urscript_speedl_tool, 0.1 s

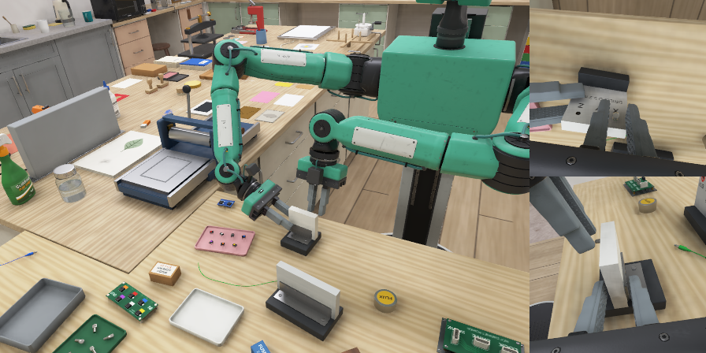R 30 621 759, 77 38 -51, -56 0 -83, 26. L 93 579 752, -14 97 -22, 83 -1 -56, 19. Base. Camera 669, -3 54 84, 100 6 0

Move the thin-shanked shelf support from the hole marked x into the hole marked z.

speedl(in_tool([0.000, 0.000, 0.000, 0.00, 0.00, 0.00]), a=5) # right
rq_move(254) # right
speedl(in_tool([-0.003, -0.003, 0.028, 0.00, 0.00, 0.00]), a=5) # left
rq_move(211) # left
set_base([0.000, 0.000, 0.00])
